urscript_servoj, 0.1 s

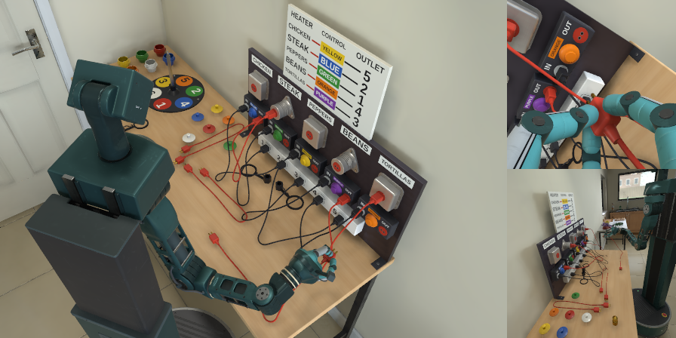R joints 97 10 102 98 -63 107, 242 -468 220, 79 -47 -39, -34 20 -92, 12, tips 0 -2 150, 18 11 151, -18 10 151. Torso joints 675. Base. Camera -464 -472 1308, 64 22 -73, 34 -94 1
servoj([1.7004, 0.1711, 1.7846, 1.7159, -1.0942, 1.8634])
rq_move(234)
set_thumb([0.000, -0.002, 0.150])
set_index([0.018, 0.011, 0.151])
set_middle([-0.018, 0.010, 0.151])
set_torso([0.675])
set_base([0.000, 0.000, 0.0000])

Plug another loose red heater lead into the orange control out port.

servoj([1.6466, 0.1841, 1.7260, 1.6393, -0.9874, 1.8206])
rq_move(254)
set_thumb([0.000, 0.014, 0.139])
set_index([-0.011, -0.003, 0.132])
set_middle([0.011, -0.005, 0.131])
set_base([0.000, 0.000, 0.0001])
